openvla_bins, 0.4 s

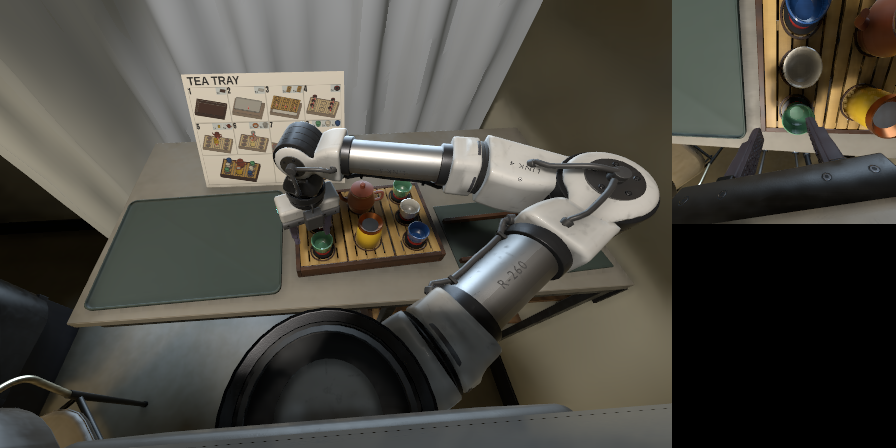R -53 20 582, 0 57 82, 93 -31 21, 57. Base. Camera 607, 0 -58 -82

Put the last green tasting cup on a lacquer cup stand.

68 118 94 128 128 127 224 128 128 128
